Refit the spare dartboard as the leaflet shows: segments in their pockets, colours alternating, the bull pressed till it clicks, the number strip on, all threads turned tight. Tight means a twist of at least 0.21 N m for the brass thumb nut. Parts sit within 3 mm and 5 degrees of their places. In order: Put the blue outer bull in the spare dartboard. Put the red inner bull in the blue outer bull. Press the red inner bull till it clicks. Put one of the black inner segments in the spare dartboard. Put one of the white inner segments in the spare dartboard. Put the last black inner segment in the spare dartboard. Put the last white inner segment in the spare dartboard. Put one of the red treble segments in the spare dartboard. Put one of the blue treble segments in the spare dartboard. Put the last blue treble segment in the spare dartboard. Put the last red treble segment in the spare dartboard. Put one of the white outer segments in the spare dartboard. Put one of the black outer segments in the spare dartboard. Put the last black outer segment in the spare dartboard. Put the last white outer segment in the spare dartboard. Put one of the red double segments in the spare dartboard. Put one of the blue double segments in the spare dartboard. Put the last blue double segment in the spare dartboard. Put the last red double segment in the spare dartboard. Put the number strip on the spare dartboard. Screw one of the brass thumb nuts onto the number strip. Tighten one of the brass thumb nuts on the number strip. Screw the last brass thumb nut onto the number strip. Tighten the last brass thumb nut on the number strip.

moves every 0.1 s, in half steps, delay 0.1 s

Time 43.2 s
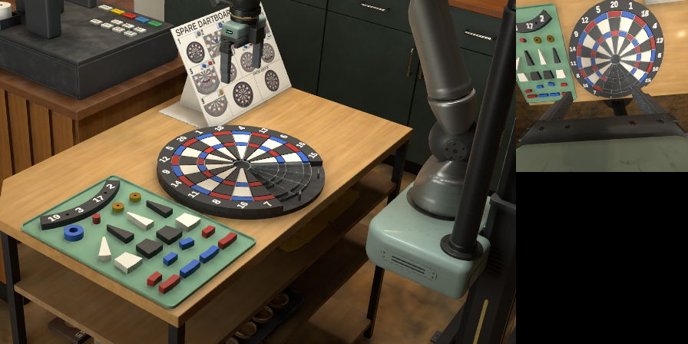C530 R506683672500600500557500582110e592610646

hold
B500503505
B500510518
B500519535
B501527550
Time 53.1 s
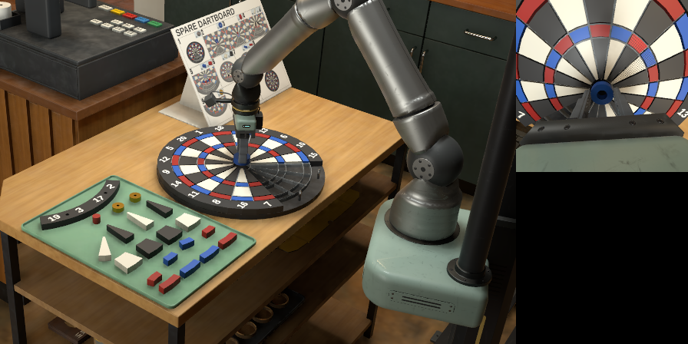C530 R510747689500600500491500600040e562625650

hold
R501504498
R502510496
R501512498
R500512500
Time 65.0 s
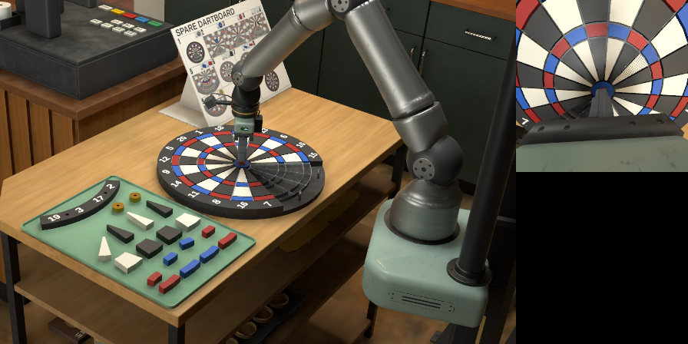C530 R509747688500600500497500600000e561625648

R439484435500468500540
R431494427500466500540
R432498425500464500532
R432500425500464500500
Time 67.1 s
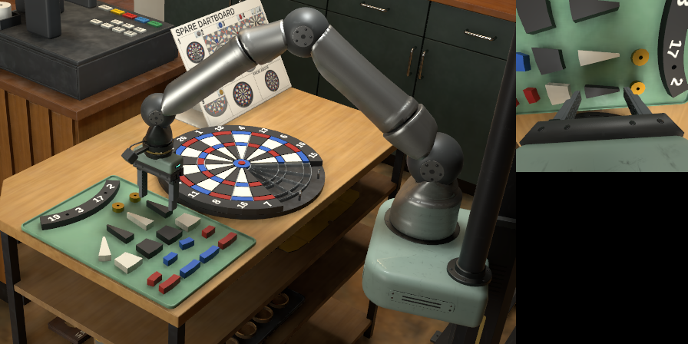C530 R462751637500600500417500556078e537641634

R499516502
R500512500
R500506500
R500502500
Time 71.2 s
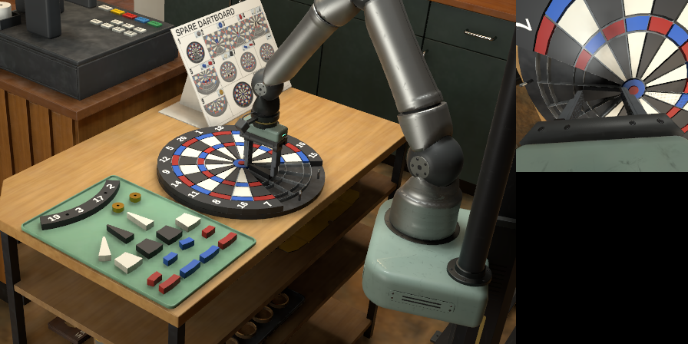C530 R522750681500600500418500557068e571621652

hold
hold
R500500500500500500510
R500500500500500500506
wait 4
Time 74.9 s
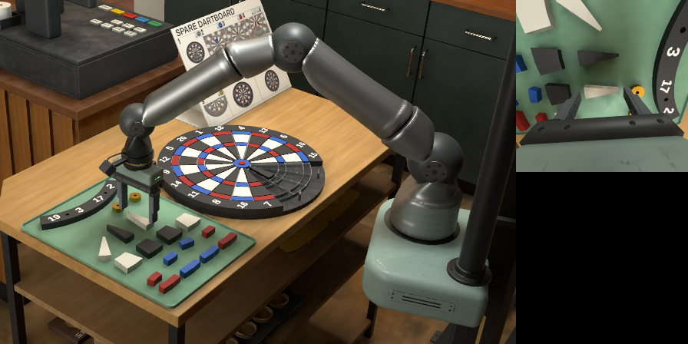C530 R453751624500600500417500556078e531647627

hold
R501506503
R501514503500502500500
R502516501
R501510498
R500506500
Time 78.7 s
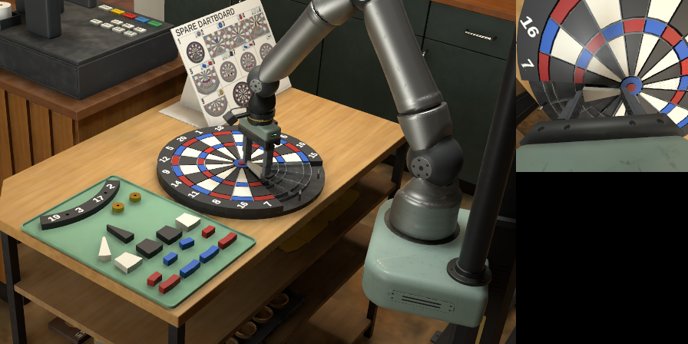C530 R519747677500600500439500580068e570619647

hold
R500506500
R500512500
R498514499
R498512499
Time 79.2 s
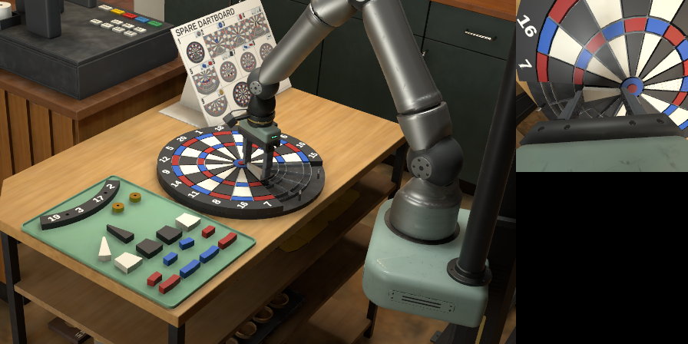C530 R519749677500600500439500580068e569620648

R500508500
R500506500
R500504500
hold
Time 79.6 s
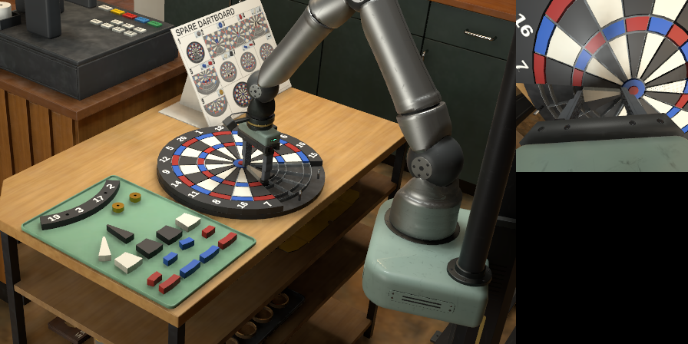C530 R519751677500600500439500580068e568621649

hold
R500500500500502500510
R500500500500502500506
hold
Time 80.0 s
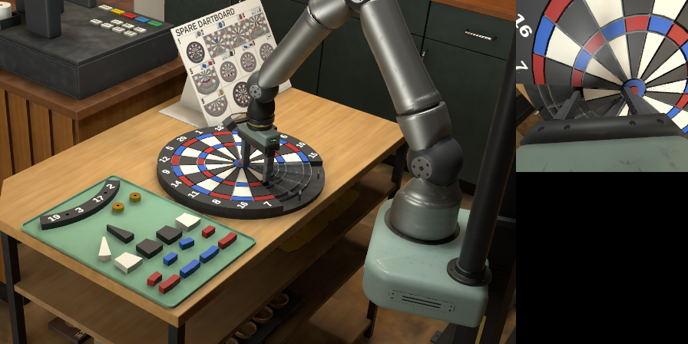C530 R519751677500600500440500580078e568621649

hold
R500498500
R499486497
R494472493500498500504
R478466480
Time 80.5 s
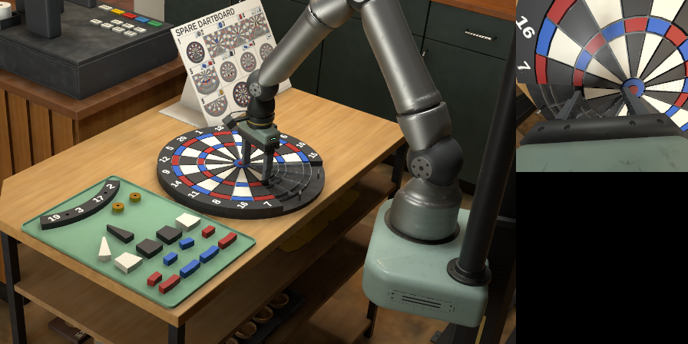C530 R519749677500600500440500580074e569620648

R458468465500496500500
R439478448501492498500
R425490436500490500500
R422498428498492499500
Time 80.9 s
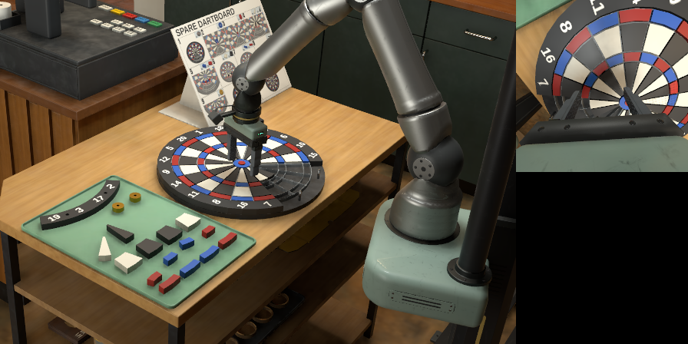C530 R508743668500600500436500577078e568619643

R421500430500492500500
R419500429500490500500
R419502429500490500500
R421502430500492500500
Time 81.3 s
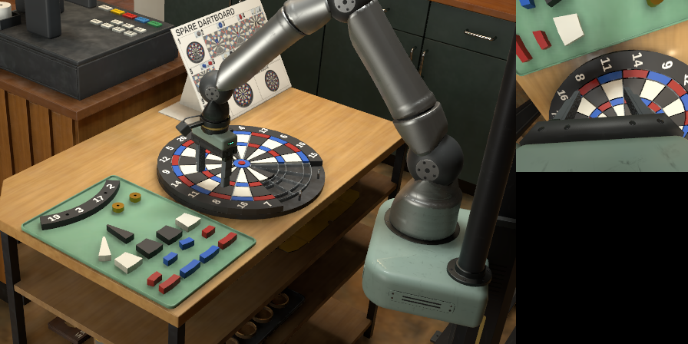C530 R491743652501600500431500573078e558623638

R421500430500492500500
R419500429499490502500
R419500429499490502500
R419500429500490500500
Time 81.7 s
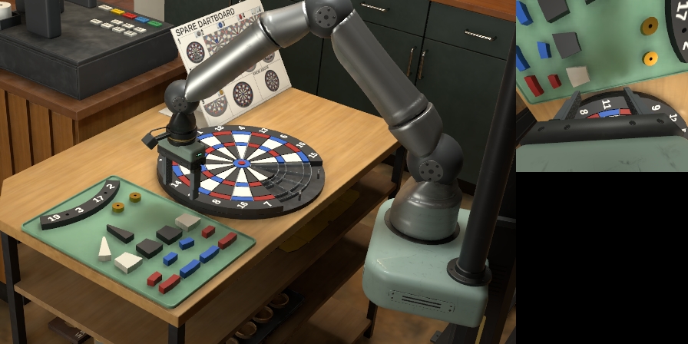C530 R473743636500600500426500568078e547630633

R419500429500492500500
R421502430499492502500
R422502432499490502500
R430510440500490500500
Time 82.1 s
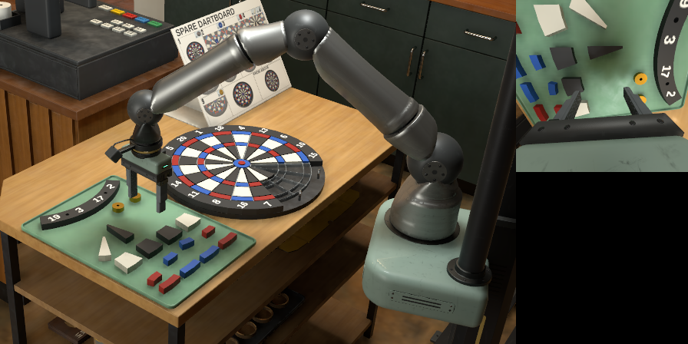C530 R456743621501600500422501562078e536640626

R441520449500492500500
R461528464499494502500
R476534479499494502500
R489528491
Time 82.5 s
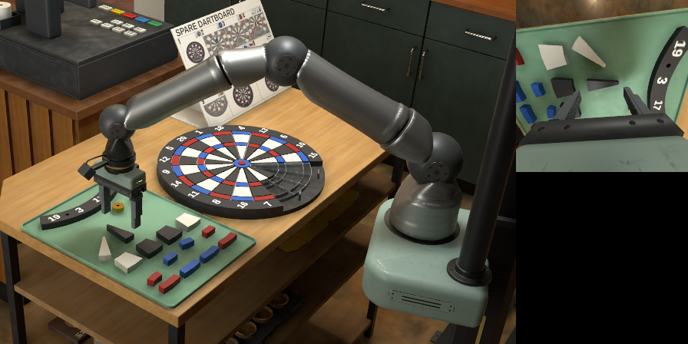C530 R444748611501600500418501558078e527652620

R495520496
R500510500
hold
hold
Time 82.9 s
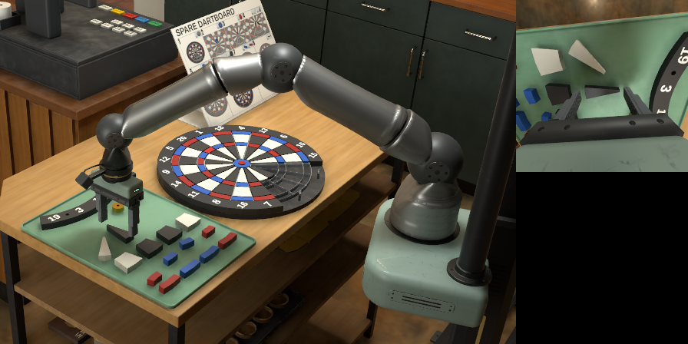C530 R443751610501600500418501557078e525656620

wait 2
R499506502
R501512503502500501500
R501514503
R500510500
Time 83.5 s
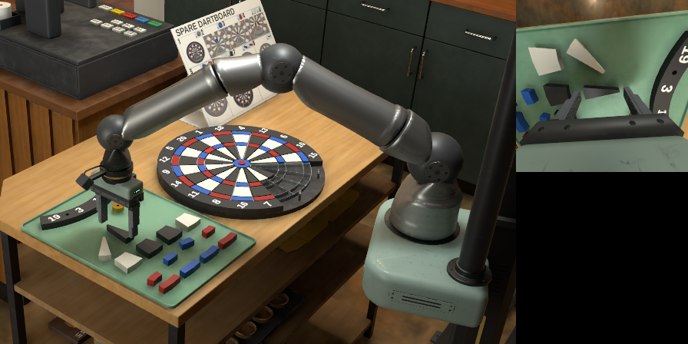C530 R444753611500600500418500557078e525656620

R500508500
hold
hold
R500500500500500500460
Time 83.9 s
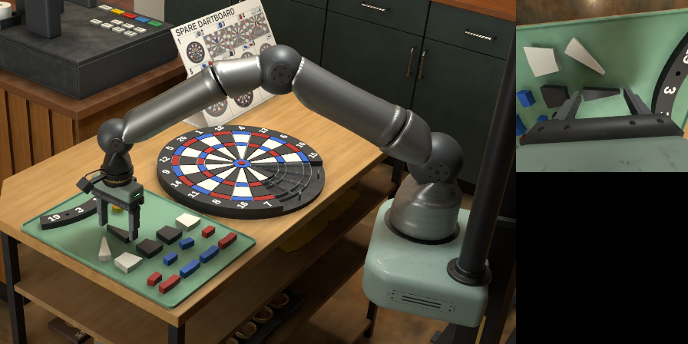C530 R444754611500600500418500557078e525656619

R500500500500500500460
R500500500500500500460
R500500500500500500490
R500498500500500500490
R500486500500500500490
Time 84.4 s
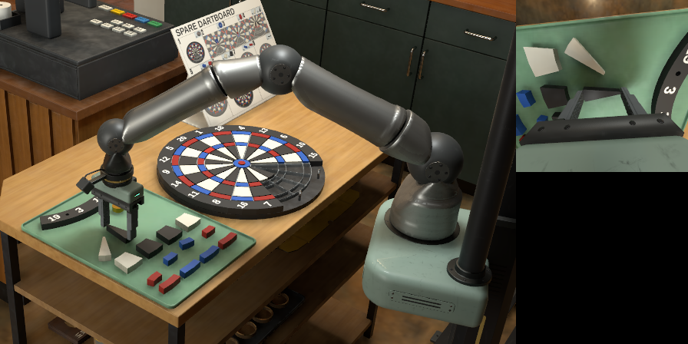C530 R444754611500600500418500557068e525656619

R501470503
R512454512500496500500
R528448527500492500500
R551456548498488499500
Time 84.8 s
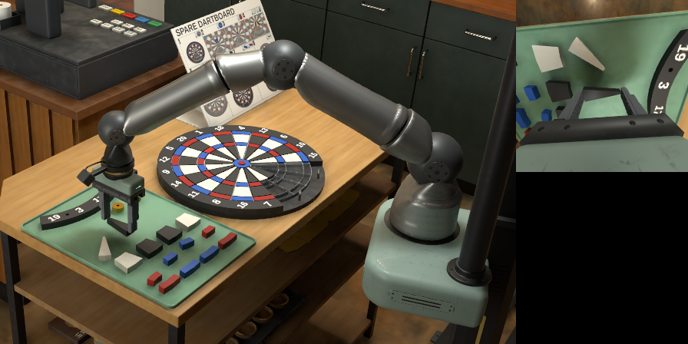C530 R445748612500600500417500556068e527653620

R568472566498486499500
R576486576500484500500
R578496577501484498500
R578500577501484498500
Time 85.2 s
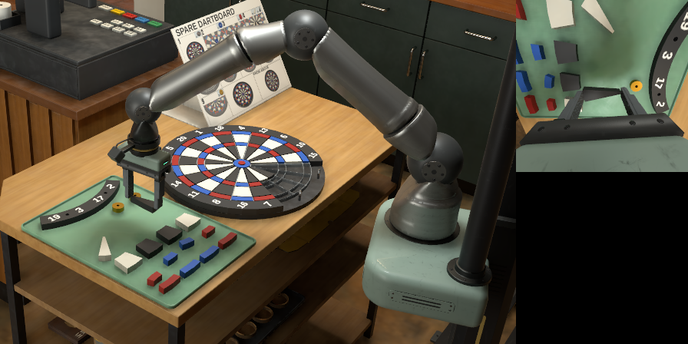C530 R458742625499600500412499547068e538639629

R579500575501484498500
R579498575500484500500
R577500574498484499500
R578500577499484497500e549472527
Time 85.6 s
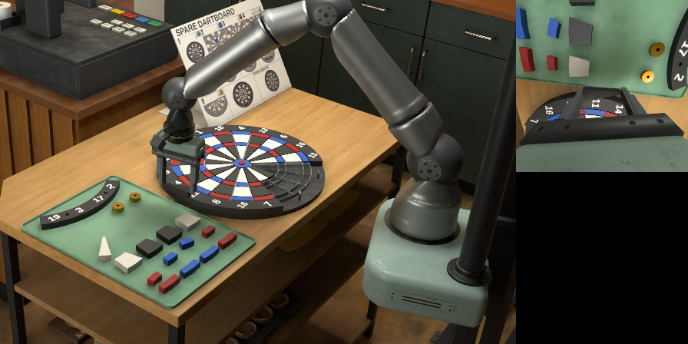C530 R476741642500600500407499536068e549630638

R578500577501484498500e548474525
R578500577500484500500
R578500577500484500500
R579500575500484500500
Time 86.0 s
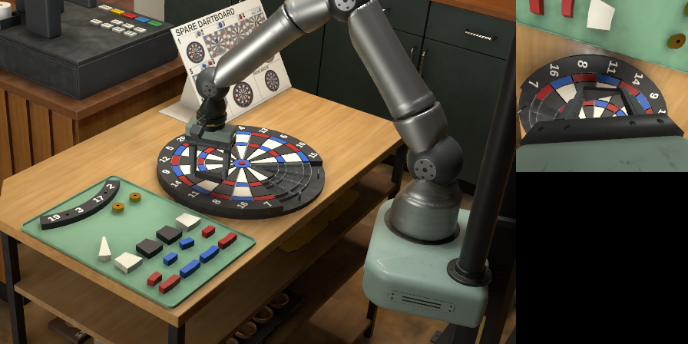C530 R493742658500600500403500524068e560624644

R577498574501484498500
R576500576501486498500
R577500574500486500500
R571502567500484500500
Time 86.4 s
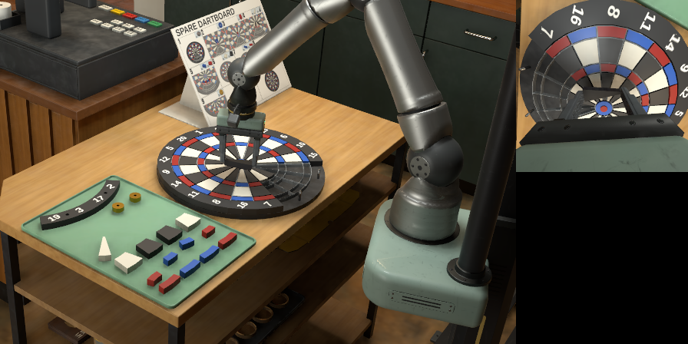C530 R510741675500600500401500512068e571621651

R558504557500484500500
R541514541500486500500
R528522527500490500500
R513524514
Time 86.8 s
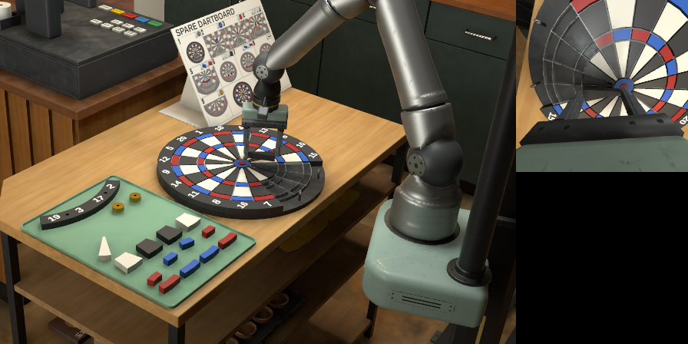C530 R523743688500600500400500500068e579620656

R505520504
hold
hold
hold
